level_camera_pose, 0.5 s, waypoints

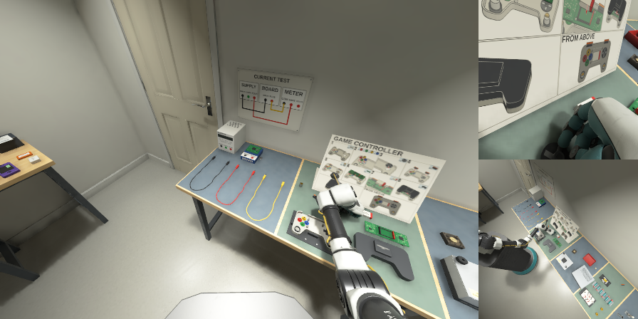R 497 687 420, -1 99 17, 100 0 2, 10, tips 17 29 106, 18 65 108, 7 44 75, -10 40 67, -22 39 60. Base. Camera 691, 0 66 76, 100 0 0
R624672355499599517600500502010t500500500i500500500m500500500r500500500l500500500 B500500500

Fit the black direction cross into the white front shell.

R624672355499599517600500502003t500505500i500493500m500500499
